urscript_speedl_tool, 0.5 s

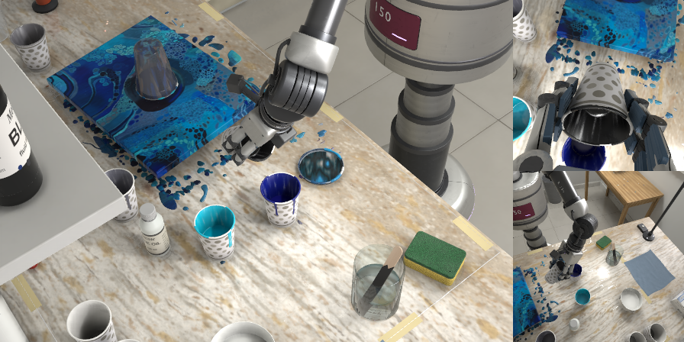R -75 975 867, -35 86 37, 73 1 68, 64. Camera 1133, -5 77 63, 100 6 0

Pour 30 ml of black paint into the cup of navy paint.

speedl(in_tool([-0.003, 0.000, 0.002, 0.00, 0.09, -0.01]), a=5)
rq_move(131)
